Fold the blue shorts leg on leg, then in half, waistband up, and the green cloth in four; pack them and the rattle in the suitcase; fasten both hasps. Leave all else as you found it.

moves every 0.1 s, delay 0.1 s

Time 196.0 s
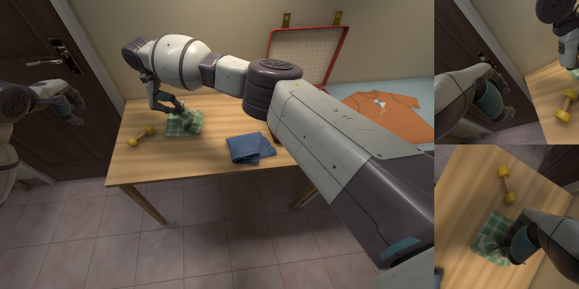C555 R457635386575567502433575498000t521539652i529556652m507553651e528565332 L385605352494598520530521407040t522473653i529412655m506412655e361614223 E494554

R495505500500500496500
R496505500500500497500
R496506500500500497500
R497504501501500497500
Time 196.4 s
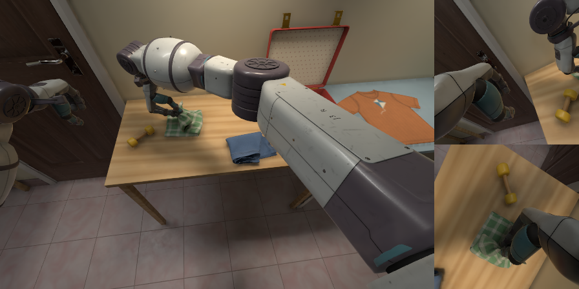C555 R455637386578563502437578498000t521539652i529556652m507553651e522564331 L385605352494598520530521407040t522473653i529412655m506412655e361614223 E494554

R497503500
hold
hold
hold
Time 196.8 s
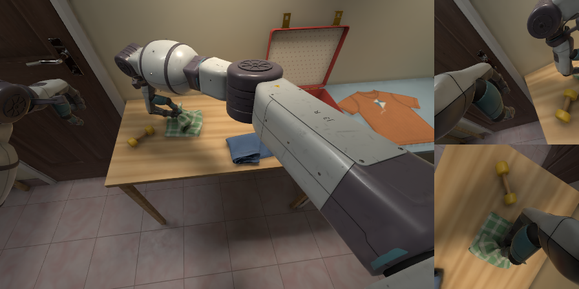C555 R455637386579561502439579498000t521539652i529556652m507553651e520565330 L385605352494598520530521407040t522473653i529412655m506412655e361614223 E494554

hold
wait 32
R500499500t504528490m500496497
Rt503521493i499491495m499503499
R500498500t501503499i500513502m499521503
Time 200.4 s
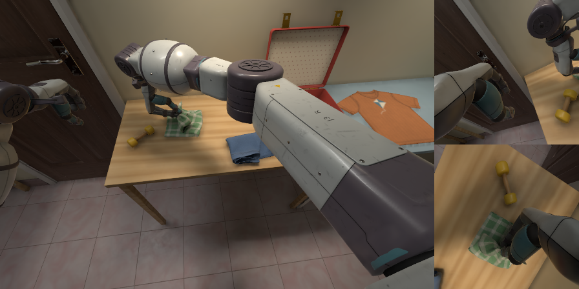C555 R455637386579561502439579498000t521539652i529556653m507554651e520565330 L385605352494598520530521407040t522473653i529412655m506412655e361614223 E494554

Rt500487502i501530502m499536505
R499498500t501481502i502528502m500528503
Ri501521500m500516500
R500498500t500493500i500511499m500507499
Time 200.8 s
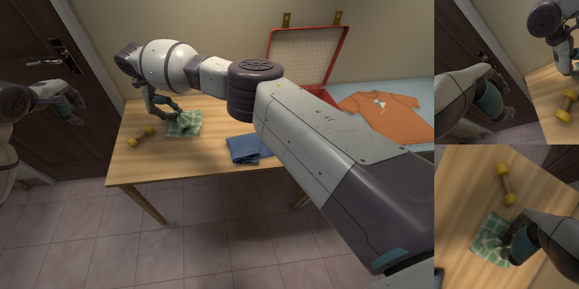C555 R454636386579562502439579498038t521527653i530585655m506587655e520564330 L385605352494598520530521407040t522473653i529412655m506412655e361614223 E494554

hold
R500498500
R499498500
R497498500500500501500
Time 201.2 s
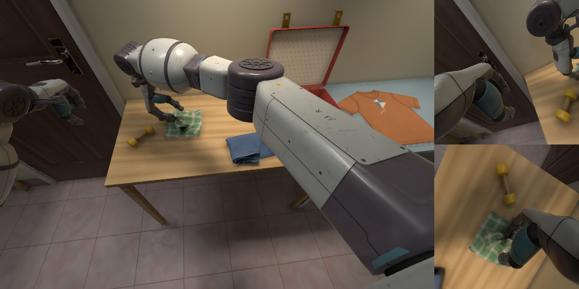C555 R454636386579562502438579498049t521523653i530593654m506592654e520564330 L385605352494598520530521407040t522473653i529412655m506412655e361614223 E494554

R494499500500500502500
R492498499500500503500
R492498499500500503500
R492497500500500503500
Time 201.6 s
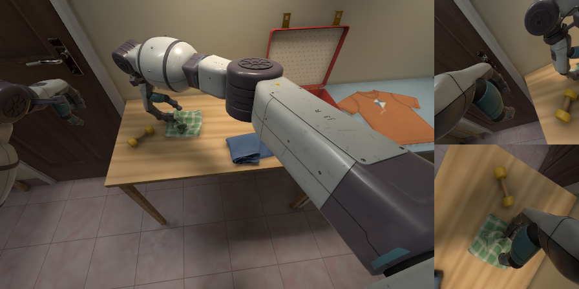C555 R452635386577564502436577498049t521523653i530593654m506592654e519564330 L385605352494598520530521407040t522473653i529412655m506412655e361614223 E494554

R491497500500500504500
R490496499500500504500
R490496499500500504500
R490495500500500505500
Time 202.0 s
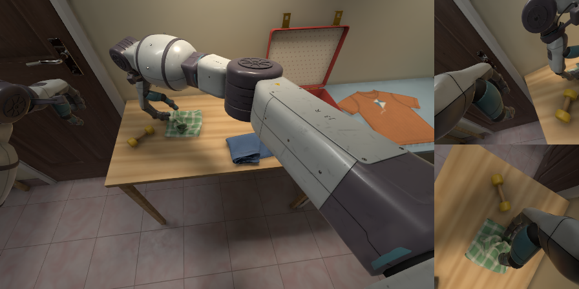C555 R448634386573568502432573498049t521523653i530593654m506592654e519563330 L385605352494598520530521407040t522473653i529412655m506412655e361614223 E494554

R491495500500500505500
R492495500499500505500
R492494499499500506500
R493494500500500506500
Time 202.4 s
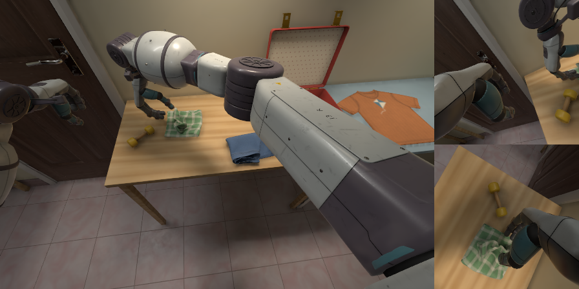C555 R443632385568573502427568498049t521523653i530593654m506592654e520563330 L385605352494598520530521407040t522473653i529412655m506412655e361614223 E494554

R495493500500500506500e510496504
R497493500500500505500e512494504
R498492500500500505500e513493504
R498492499500500506500e513493505
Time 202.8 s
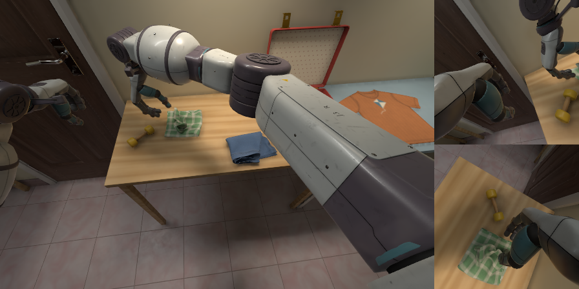C555 R441629385562579502421562498049t521523653i530593654m506592654e524561332 L385604352494598520530521407040t522473653i529412655m506412655e361614223 E494554

R499492500500501506500e514493505
R500493500499501505500
R500493500499500505500
R499492499500500505500
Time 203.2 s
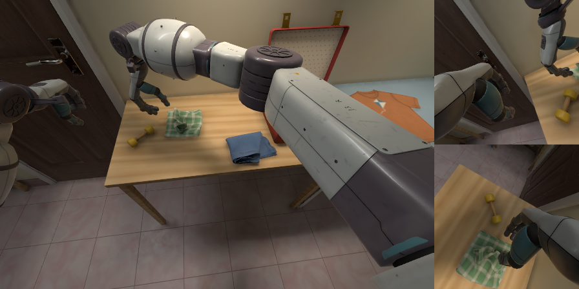C555 R440625385555584501417555498049t521523653i530593654m506592654e529559334 L385605352494598520530521407040t522473653i529412655m506412655e361614223 E494554

R499493499500500505500
R500493499500500505500
R501494500500500504500
R500494500500500503500
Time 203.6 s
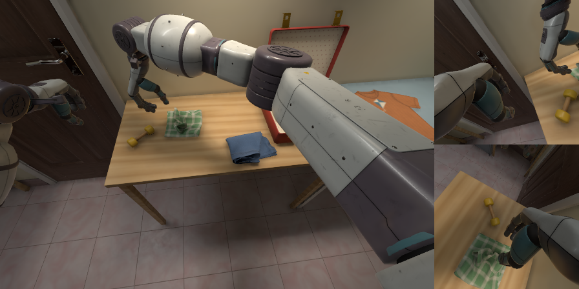C555 R440622385549587502413549498049t521523653i530593654m506592654e534560335 L385604352494598520530521407040t522473653i529412655m506412655e361614223 E494554

R500494500499500503500
R500495499500500503500
R501496499500500503500
hold
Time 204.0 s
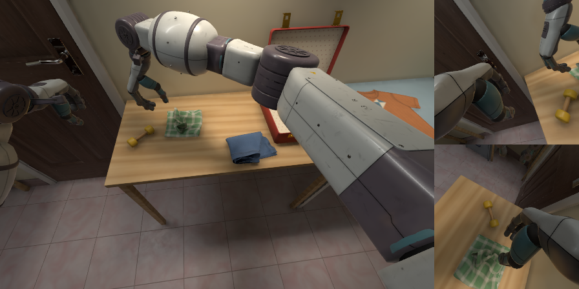C555 R440620384545589502411545498049t521523653i530593654m506592654e537560335 L385605352494598520530521407040t522473653i529412655m506412655e361614223 E494554

hold
R499500500
hold
hold
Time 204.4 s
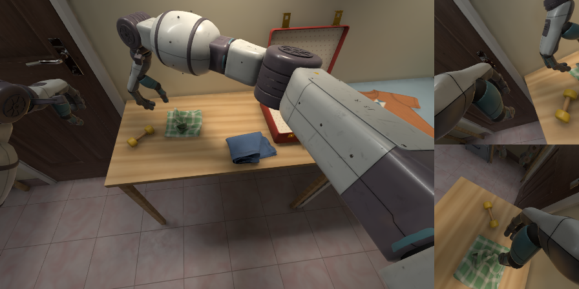C555 R440620384544590501410544497049t521523653i530593654m506592654e538560335 L385605352494598520530521407040t522473653i529412655m506412655e361614223 E494554

hold
R503500499500500502500t500504500i500498500m500497500
R507500499500501504500t500506500i500496500m500495500
R510500499500501505500t500505500
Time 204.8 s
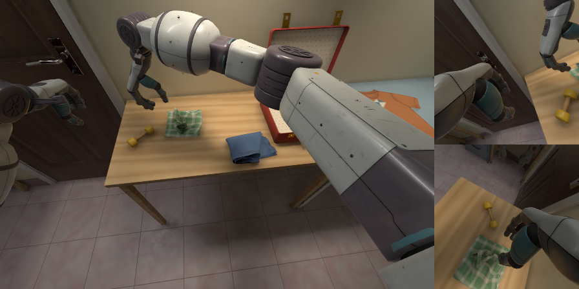C555 R440620384542591501409542497045t521525653i530592654m506590654e541561336 L385605352494598520530521407040t522473653i529412655m506412655e361614223 E494554

R511500499500501506500i500496500
R512502498500501506500t500505500m500499500
R513502497500501507500t500499500i500500501e526507501
R513502497500501508500t500501500i500500501
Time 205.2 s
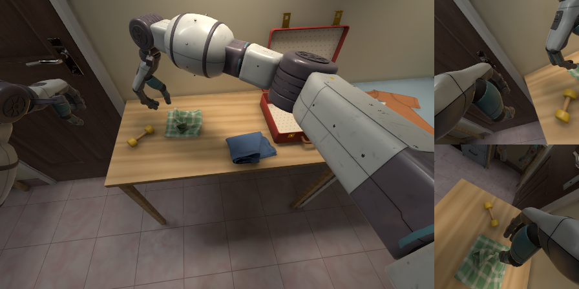C555 R445620384534594501406534499036t522530653i530587654m506587654e552564336 L385604352494598520530521407040t522473653i529412655m506412655e361614223 E494554

R514502497500501509500t500498500
R515504497499501509500
R515504497499501509500
R514504497500501510500
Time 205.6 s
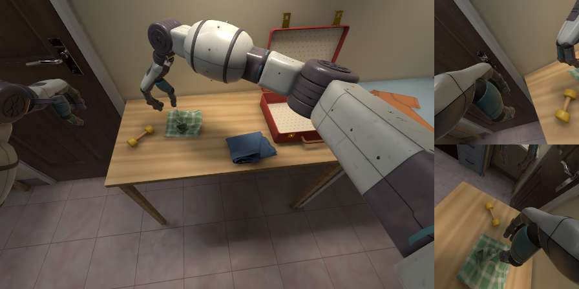C555 R450621382522598500402522500038t521529653i530587655m506587654e565570334 L385604352494598520530521407040t522473653i529412655m506412655e361614223 E494554

R514505496500501510500
R514505497500501510500
R513506497500501510500
R512507497500501510500
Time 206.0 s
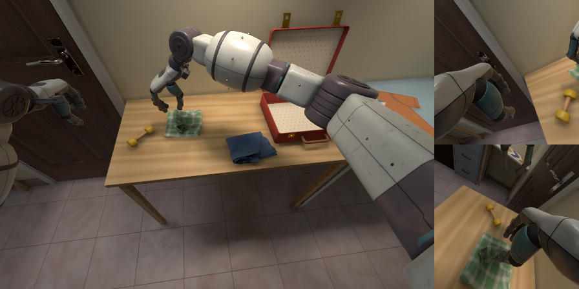C555 R456624381505600501400505502038t521529653i530587655m506587654e578577330 L385604352494598520530521407040t522473653i529412655m506412655e361614223 E494554

R511507496500501510500
R511508496500501510500
R510509497500500510500e522516487
R509509498500500510500
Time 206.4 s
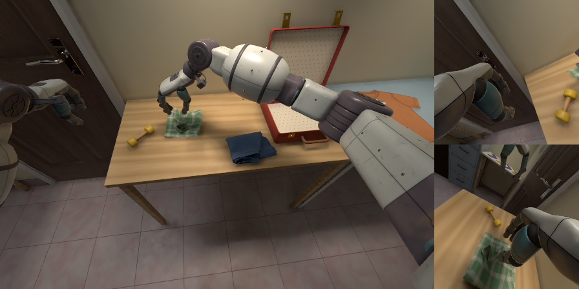C555 R460626380492600501400492503038t521529653i530587655m506587654e588585325 L385604352494598520530521407040t522473653i529412655m506412655e361614223 E494554

R508509497500500509500
R508510497500501508500
R506509498500501508500
R506509498500500507500
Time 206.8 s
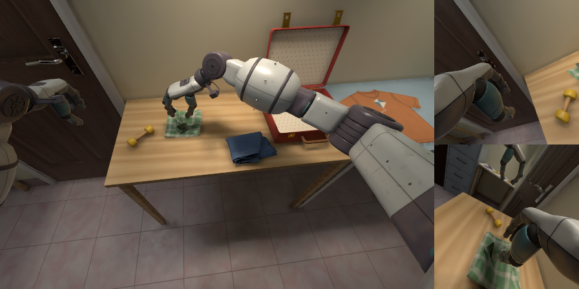C555 R463630379479598501402479504038t521529653i530587655m506587654e594592319 L385604352494598520530521407040t522473653i529412655m506412655e361614223 E494554

R505508498500500506500
R503507498500500505500
R503506498500500504500
R502504499500500503500
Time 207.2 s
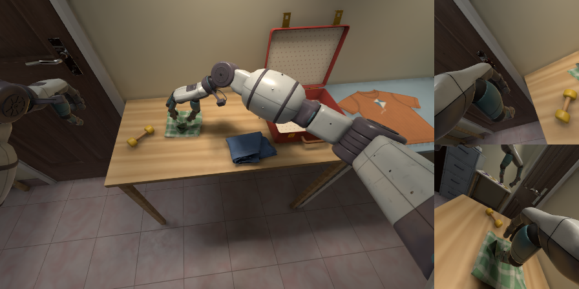C555 R464633378471596501404471504038t521529653i530587655m506587654e597596316 L385604352494598520530521407040t522473653i529412655m506412655e361614223 E494554

hold
hold
R500502500
R500504500
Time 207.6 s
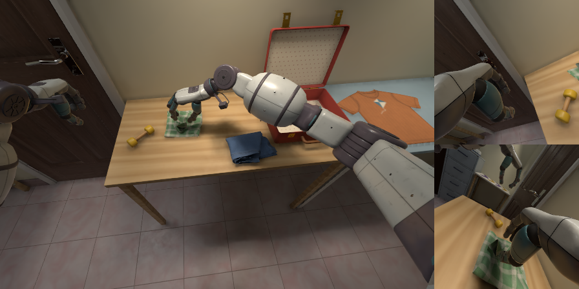C555 R464634378469595501405469504038t521529653i530587655m506587654e598597315 L385604352494598520530521407040t522473653i529412655m506412655e361614223 E494554

R500505500
R500506499
R500507499
R500508499
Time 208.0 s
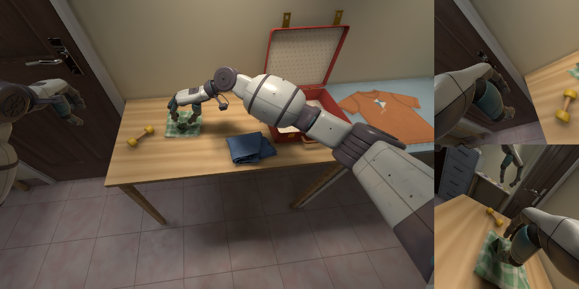C555 R465636377469595501405469504038t521529653i530587655m506587654e597599314 L385604352494598520530521407040t522473653i529412655m506412655e361614223 E494554

R499508499
R499508499
R500507499
R500506500
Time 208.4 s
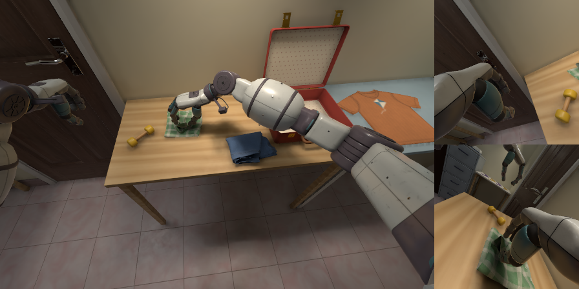C555 R464639377469595501405469504038t521529653i530587655m506587654e597600313 L385604352494598520530521407040t522473653i529412655m506412655e361614223 E494554

R500505500
R500504500
hold
hold
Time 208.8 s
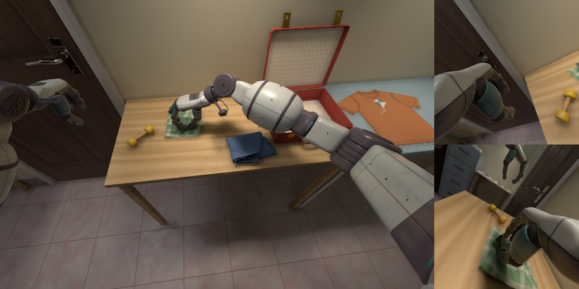C555 R464642377469595501405469504038t521529653i530587655m506587654e597601313 L385604352494598520530521407040t522473653i529412655m506412655e361614223 E494554

hold
R499500499t500503500i500495499m500497500
Rt500504500i500493499m500495500
R498501499t500504500i500494500
Rt500504500i500496500m500495500
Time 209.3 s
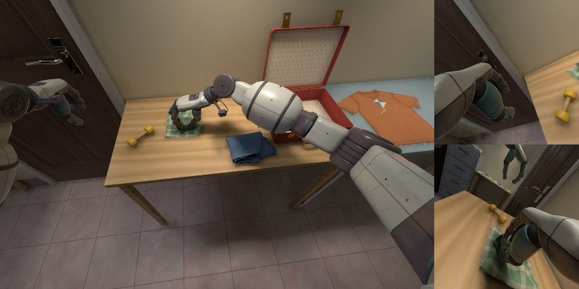C555 R464642377469595501405469504028t522533653i530581655m506582654e596601313 L385604352494598520530521407040t522473653i529412655m506412655e361614223 E494554

R498501500t500504500i500496500m500495500
Ri500495500m500495500e500496502
R499500500t500504500i500495500m500495500
R499499500t500504500i500495500m500495500
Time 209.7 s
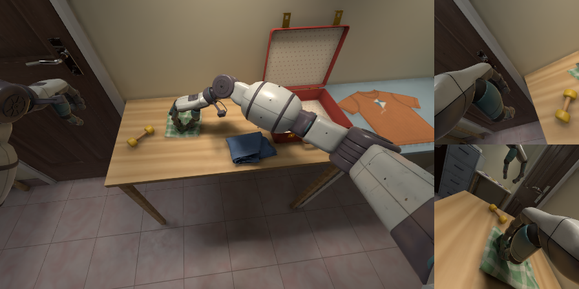C555 R463642377469595501405469504020t522536653i530576655m506577654e596600314 L385604352494598520530521407040t522473653i529412655m506412655e361614223 E494554

R498500499t500504500i500495500m500495500
R498500499t500504500i500495500m500495500
Rt500504500i500495500m500495500
R499500500t500504500i500495500m500495500
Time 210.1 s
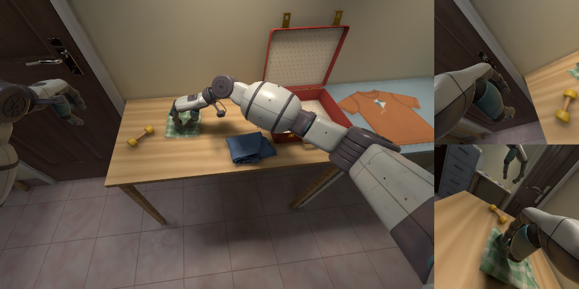C555 R463642376469595501405469504008t522541653i530570655m506570654e596600314 L385604352494598520530521407040t522473653i529412655m506412655e361614223 E494554

R499500500t499504500i500494500m500495500
Rt499505500i500494500m500495500
Rt500505500i500494499m500495500
Rt500505500i500495499m500495500
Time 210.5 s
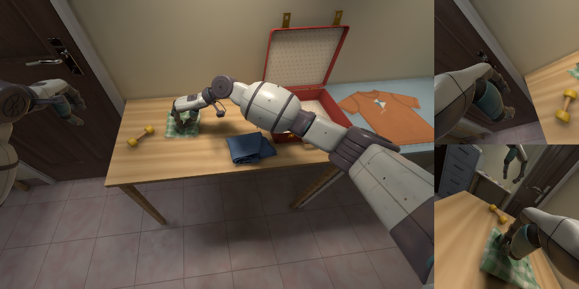C555 R462642376469595501405469504000t521546654i530564655m506564655e596601314 L385604352494598520530521407040t522473653i529412655m506412655e361614223 E494554

Rt500506500
Rt500507500
Rt500504499
Rt502517494i499487495m500495497
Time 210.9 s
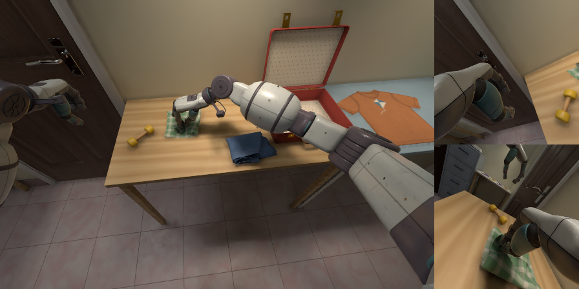C555 R462642376469595501405469504000t521548655i530565656m506561655e596601314 L385604352494598520530521407040t522473653i529412655m506412655e361614223 E494554

Rt504529488i499478491m501491495
R500499500500500499500t505538483i498473488m501489494
R499497500500499498500t506537483
R497494499500499496500
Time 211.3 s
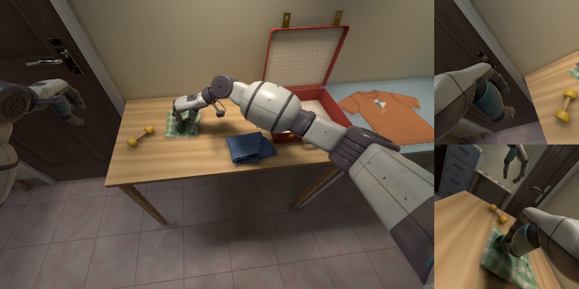C555 R462641376470596501405470503000t518551653i530560654m504557653e595600314 L385604352494598520530521407040t522473653i529412655m506412655e361614223 E494554

R496493498500498495500
R496491498500498494500
R496492499500498493500t508534484
R495492498500497492500
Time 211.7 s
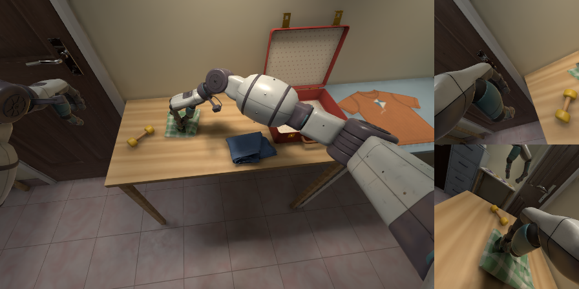C555 R461638376479598500402479501000t518552653i530559654m504558653e592595318 L385604352494598520530521407040t522473653i529412655m506412655e361614223 E494554

R494493497500497492500
R493493497500497492500
R493494497500497491500
R493495497500497491500
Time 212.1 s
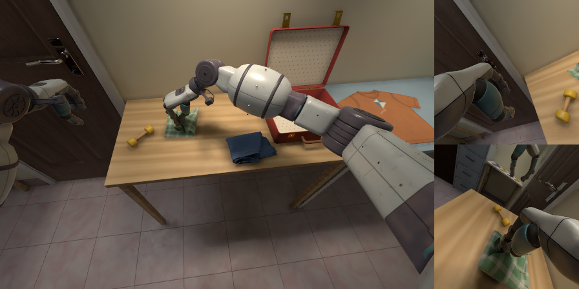C555 R459636374491600500400491496000t518552653i530559654m504558653e587589323 L385604352494598520530521407040t522473653i529412655m506412655e361614223 E494554

R492495497500497492500
R493496497500497493500
R493498497500498493500
R494498497501498494500
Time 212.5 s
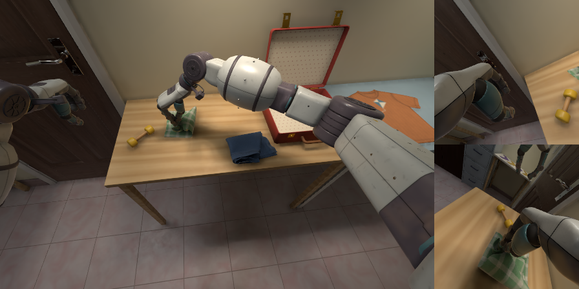C555 R456634373502600500400502492000t518552653i530559654m504558653e580585327 L385604352494598520530521407040t522473653i529412655m506412655e361614223 E494554

R495499497501498495500
R496500498500499497500
R498499500500500498500
hold
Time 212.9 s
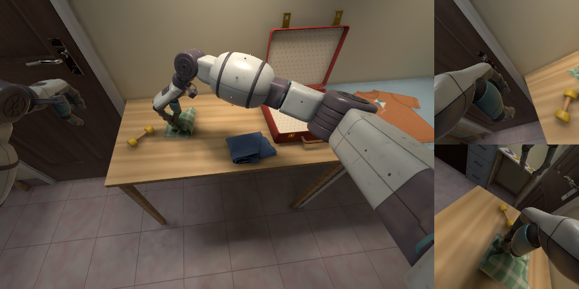C555 R455634372507600501401507490000t517552653i530559654m504558653e577583329 L385604352494598520530521407040t522473653i529412655m506412655e361614223 E494554

hold
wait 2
R502500500500500502500
R503500501500501503500
R505501502500502504500
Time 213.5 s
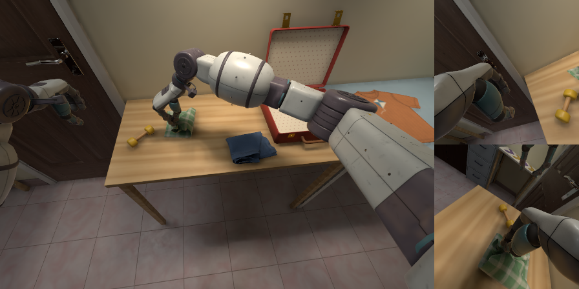C555 R455634372505600501401505491000t517552653i530559654m504558653e578583328 L385605352494598520530521407040t522473653i529412655m506412655e361614223 E494554

R506501503500502505500
R507502503500502506500
R507503503500502506500e514506494
R507503503499502507500
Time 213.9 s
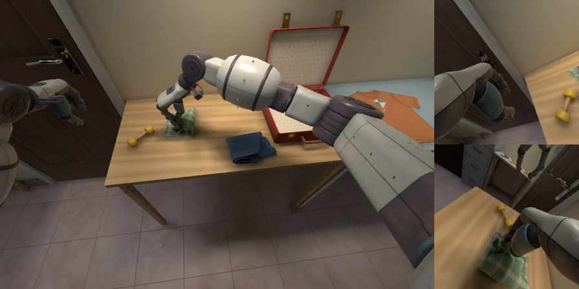C555 R457634373498600500400498494000t517552653i530559654m504558653e584586326 L385604352494598520530521407040t522473653i529412655m506412655e361614223 E494554

R507504502499502507500
R507506503500502507500
R507505503500503508500
R507505503500503508500
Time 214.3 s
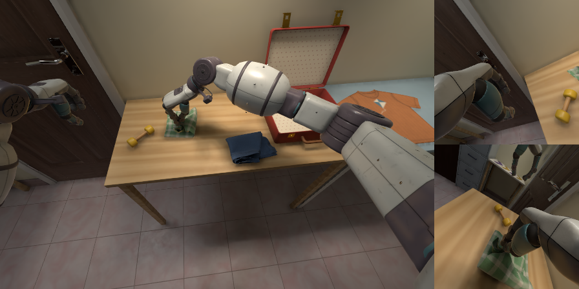C555 R460636375488599500401488497000t517552653i530559654m504558653e589591322 L385604352494598520530521407040t522473653i529412655m506412655e361614223 E494554

R508506503500503507500
R506507503500502507500
R505508502500502507500
R505509502500502506500
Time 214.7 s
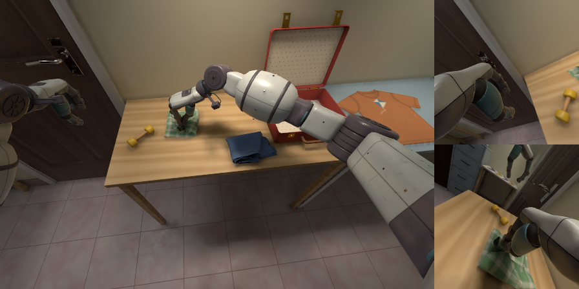C555 R462638376477597500403477501000t517552653i530559654m504558653e594597317 L385604352494598520530521407040t522473653i529412655m506412655e361614223 E494554

R505507502500502505500
R504507502500502504500
R503506501500502503500
R501504500500501502500
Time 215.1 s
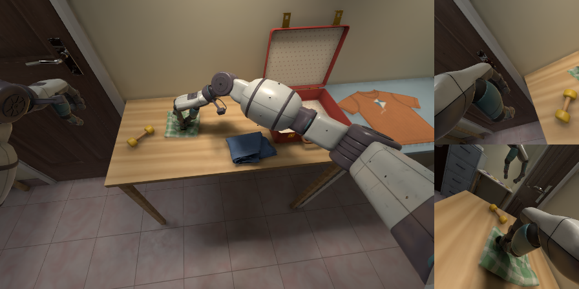C555 R464642377471596501405471504000t517552653i530559654m504558653e596600314 L385604352494598520530521407040t522473653i529412655m506412655e361614223 E494554

hold
R500500500
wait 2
Rt508529487i498483492m503494496
Rt506511495i499500499m502505499
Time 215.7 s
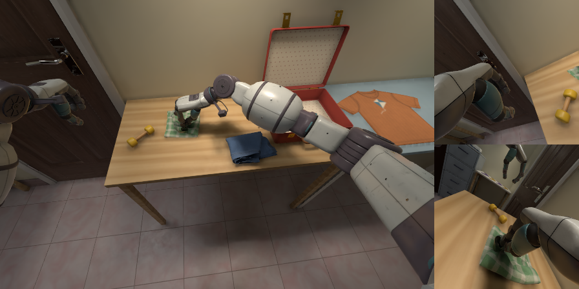C555 R464642377469595501405469504000t517552653i530559654m504558653e597601313 L385604352494598520530521407040t522473653i529412655m506412655e361614223 E494554

Rt504490500i500514502m500515501
Rt504481501i500519501m499520501
Rt502480502i500519500m500516502
Rt500489501m501510501
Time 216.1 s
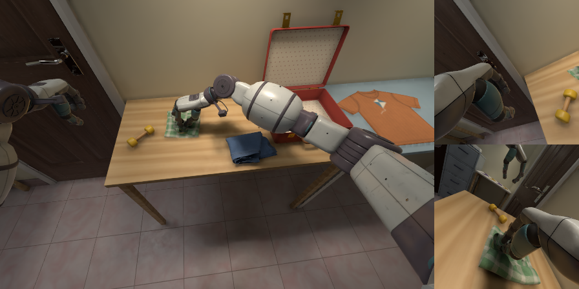C555 R464642377469595501405469504015t521540653i530574655m505576654e597601313 L385604352494598520530521407040t522473653i529412655m506412655e361614223 E494554

hold
Rt500498500
hold
hold
hold
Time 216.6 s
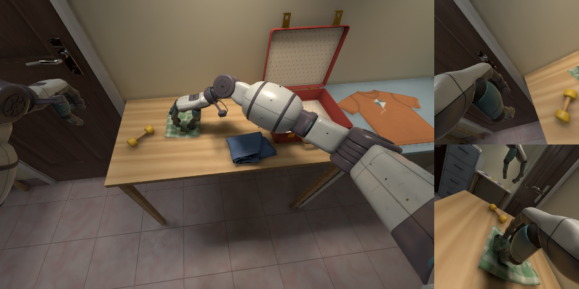C555 R464642377469595501405469504028t521534653i530582654m506583655e597601313 L385604352494598520530521407040t522473653i529412655m506412655e361614223 E494554

Rt501498500
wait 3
Rt500499501
hold
Rt500500501
R500499500
R500498500500499500500
R501496501500498499500
R501494501500498499500
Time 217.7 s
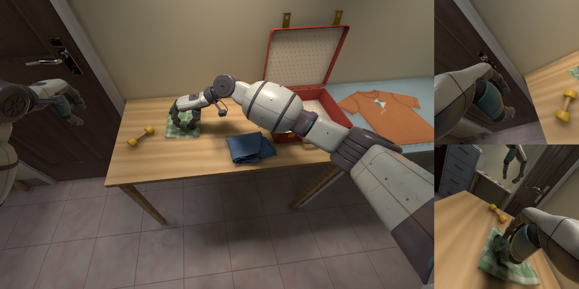C555 R464641377470595501405470503029t522533654i530582654m506583655e596600314 L385604352494598520530521407040t522473653i529412655m506412655e361614223 E494554

R501493500500498499500t500500499
R502493500500498499500
R502492501500497499500
R503492500500497498500
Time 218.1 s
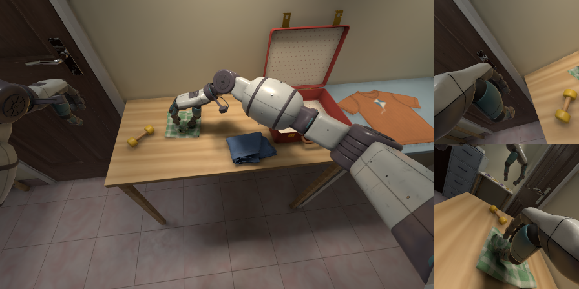C555 R465638377471596500404471500029t522533653i530582654m506583655e596598315 L385604352494598520530521407040t522473653i529412655m506412655e361614223 E494554

R503492500500497498500e501491505
R503492500500497498500e501491505
R504493500500497499500e500493504
R504494500500497499500
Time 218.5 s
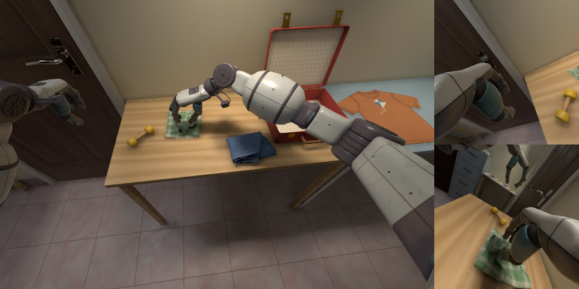C555 R466635377474596499404474496029t522533653i530582654m506583655e596595317 L385604352494598520530521407040t522473653i529412655m506412655e361614223 E494554

R504494500500497499500
R504495500500498498500
R504496500500498498500
R503497500
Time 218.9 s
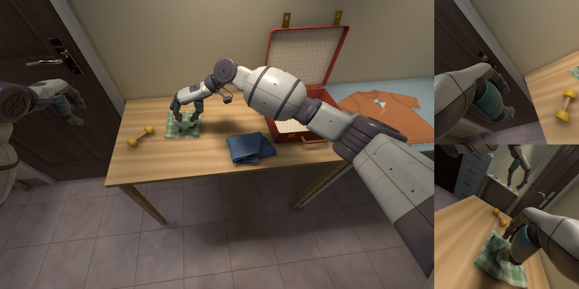C555 R469633377476597498403476491029t522533653i530582654m506583655e597593318 L385604352494598520530521407040t522473653i529412655m506412655e361614223 E494554

R502498500
R501499500500499500500
hold
hold
